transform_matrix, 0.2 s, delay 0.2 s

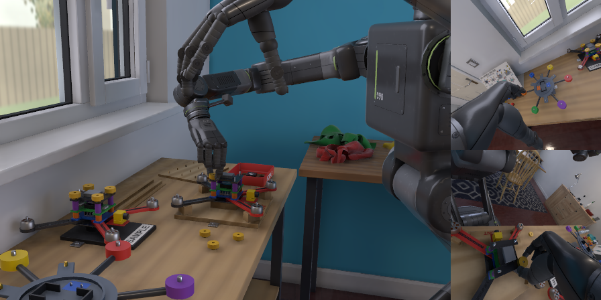R 443 -157 863, 0 -1 -100, -43 90 0, 9, tips 15 29 125, 15 63 126, 6 43 74, -10 40 66, -21 39 59. L 450 386 1136, 0 0 -100, -100 0 0, 96, tips 15 12 123, 21 -106 124, 4 -106 125, -13 -107 122, -28 -104 102. Camera 509 978 1194, -8 -97 -23, -100 8 2
right matrix: -0.903 -0.430 0.000 0.443 -0.430 0.903 -0.005 -0.157 0.002 -0.005 -1.000 0.863; gripper: 0.009; thumb: 0.015 0.029 0.125; index: 0.015 0.063 0.126; middle: 0.006 0.043 0.074; ring: -0.010 0.040 0.066; little: -0.021 0.039 0.059
left matrix: 0.001 -1.000 -0.002 0.450 -1.000 -0.001 -0.001 0.386 0.001 0.002 -1.000 1.136; gripper: 0.096; thumb: 0.015 0.012 0.123; index: 0.021 -0.106 0.124; middle: 0.004 -0.106 0.125; ring: -0.013 -0.107 0.122; little: -0.028 -0.104 0.102

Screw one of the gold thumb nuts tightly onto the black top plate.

right matrix: -0.923 -0.386 -0.001 0.443 -0.385 0.923 -0.006 -0.157 0.003 -0.005 -1.000 0.863; gripper: 0.000; thumb: 0.018 0.056 0.115; index: 0.020 0.039 0.115; middle: 0.006 0.043 0.069; ring: -0.010 0.040 0.060; little: -0.020 0.039 0.056
left matrix: 0.000 -1.000 -0.001 0.450 -1.000 0.000 0.000 0.386 0.000 0.001 -1.000 1.136
